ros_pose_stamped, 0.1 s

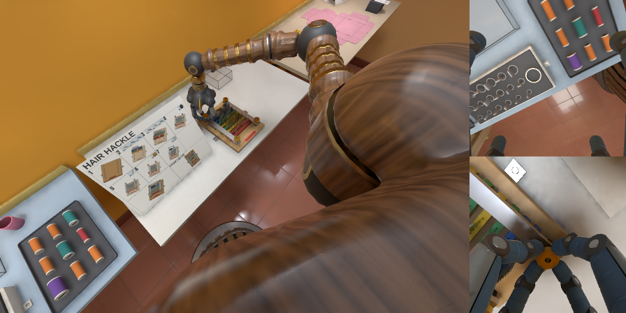R 693 -263 68, 0 0 -100, 97 26 1, 23, tips 0 -21 178, 21 -1 178, 1 21 177, -21 0 178. L 413 621 336, 0 0 -100, 50 -87 0, 195, tips 0 110 179, 110 0 179, 0 -110 179, -110 0 179. Base. Camera 90 -35 767, 40 -27 -88, -56 -83 0
right_pose: {position: {x: 0.6929, y: -0.2628, z: 0.0678}, orientation: {x: 0.607, y: 0.794, z: 0.003, w: 0.001}}
right_gripper: {position: 0.0231}
right_thumb: {thumb_x: 0.0000, thumb_y: -0.0212, thumb_z: 0.1777}
right_index: {index_x: 0.0215, index_y: -0.0010, index_z: 0.1777}
right_middle: {middle_x: 0.0006, middle_y: 0.0215, middle_z: 0.1774}
right_ring: {ring_x: -0.0212, ring_y: -0.0003, ring_z: 0.1776}
left_pose: {position: {x: 0.4134, y: 0.6214, z: 0.3356}, orientation: {x: 0.966, y: 0.258, z: 0.000, w: 0.002}}
left_gripper: {position: 0.1954}
left_thumb: {thumb_x: 0.0000, thumb_y: 0.1097, thumb_z: 0.1788}
left_index: {index_x: 0.1098, index_y: 0.0000, index_z: 0.1788}
left_middle: {middle_x: 0.0000, middle_y: -0.1098, middle_z: 0.1788}
left_ring: {ring_x: -0.1098, ring_y: 0.0000, ring_z: 0.1788}
base: {forward: 0.0000, left: 0.0000, turn_left: 0.000}

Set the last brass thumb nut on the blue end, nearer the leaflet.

right_pose: {position: {x: 0.6932, y: -0.2629, z: 0.0685}, orientation: {x: 0.607, y: 0.794, z: 0.003, w: 0.001}}
right_gripper: {position: 0.0254}
right_thumb: {thumb_x: 0.0000, thumb_y: -0.0227, thumb_z: 0.1781}
right_index: {index_x: 0.0229, index_y: -0.0009, index_z: 0.1781}
right_middle: {middle_x: 0.0005, middle_y: 0.0229, middle_z: 0.1778}
right_ring: {ring_x: -0.0225, ring_y: -0.0004, ring_z: 0.1779}
left_pose: {position: {x: 0.4133, y: 0.6212, z: 0.3357}, orientation: {x: 0.966, y: 0.258, z: 0.000, w: 0.002}}
base: {forward: 0.0001, left: -0.0001, turn_left: 0.000}
